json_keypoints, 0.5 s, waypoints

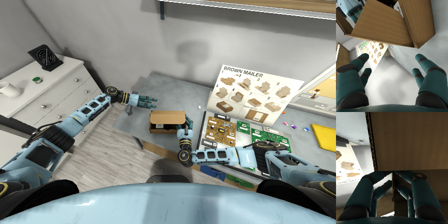R 453 -95 101, 99 -5 -10, 6 100 4, 0, tips 19 -4 130, 19 8 130, -19 7 131, -19 -5 130. L 539 98 133, 6 -90 -43, 49 41 -77, 96, tips 18 56 131, 19 -56 131, -19 -56 131, -19 56 131. Base. Head 0 56. Camera 125 0 668, 55 0 -83, 0 -100 0
{"right": {"points": [333.4, -88.5, 113.4, 452.1, -104.8, 100.9, 453.2, -84.8, 101.8], "thumb": [18.5, -3.7, 130.2], "index": [18.6, 8.3, 130.5], "middle": [-18.6, 7.2, 130.8], "ring": [-18.6, -4.9, 130.0]}, "left": {"points": [531.9, 205.8, 184.9, 567.5, 121.5, 88.0, 511.0, 74.3, 177.8], "thumb": [18.4, 56.4, 130.8], "index": [18.6, -55.9, 131.2], "middle": [-18.6, -55.6, 131.1], "ring": [-18.6, 56.1, 131.1]}, "base": [0.0, 0.0, 0.000], "head": [-0.002, 0.980]}

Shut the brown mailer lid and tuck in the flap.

{"right": {"points": [333.5, -88.9, 112.8, 452.2, -105.3, 100.5, 453.3, -85.1, 101.4], "thumb": [18.5, 22.3, 112.2], "index": [18.6, -30.8, 98.9], "middle": [-18.6, -34.8, 93.8], "ring": [-18.6, 30.3, 101.0]}, "left": {"points": [528.7, 155.5, 156.3, 565.7, 70.9, 60.1, 503.9, 24.8, 147.1], "index": [18.6, -56.2, 131.1], "middle": [-18.6, -55.9, 131.0], "ring": [-18.6, 55.8, 131.0]}, "base": [0.0, -0.1, 0.000], "head": [-0.005, 0.979]}
